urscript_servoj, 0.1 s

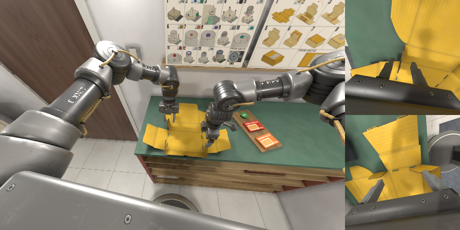R joints 101 13 -113 112 -67 -5 92, 484 -102 96, 11 1 -99, -99 -10 -11, 104. L joints 98 6 -126 74 -60 27 -14, 570 118 63, -18 -2 -98, 11 -99 0, 45. Torso joints 792. Base. Camera 140 15 626, 64 12 -76, 19 -98 0
servoj([1.7548, 0.2309, -1.9804, 1.9627, -1.1740, -0.0942, 1.6035]) # right
rq_move(13) # right
servoj([1.7159, 0.1034, -2.2006, 1.2867, -1.0526, 0.4713, -0.2511]) # left
rq_move(151) # left
set_torso([0.792])
set_base([0.000, 0.000, 0.0000])

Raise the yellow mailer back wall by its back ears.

servoj([1.7421, 0.2325, -1.9909, 1.9727, -1.1652, -0.1396, 1.6081]) # right
rq_move(12) # right
servoj([1.6533, 0.0798, -2.2265, 1.2134, -1.0231, 0.4560, -0.2812]) # left
set_base([0.000, 0.000, 0.0001])
